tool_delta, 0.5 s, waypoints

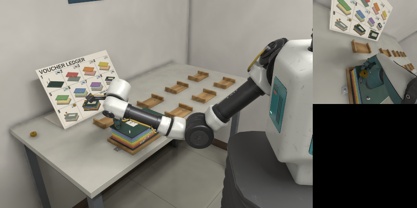R -174 561 926, -1 100 0, -18 0 98, 20, tips 15 29 124, 24 64 126, 5 65 125, -10 42 56, -22 42 51. Base. Camera 651, -1 45 89, 100 2 0

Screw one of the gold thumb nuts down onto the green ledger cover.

R500501500500500604485t501515495i498491497m500493497r499502499l500500500 B500500500
